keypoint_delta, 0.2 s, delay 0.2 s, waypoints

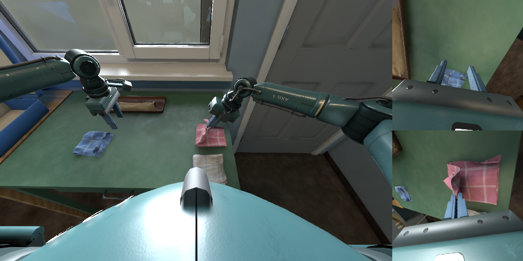R 60 437 398, -47 88 -1, 88 47 -2, 3. L -299 376 369, 0 100 -1, 1 -1 -100, 50. Base. Head 0 50. Camera 1268, 0 76 65, 100 0 0

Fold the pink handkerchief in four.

R548535500489491500479489500 L501500500 B500500500 E502500
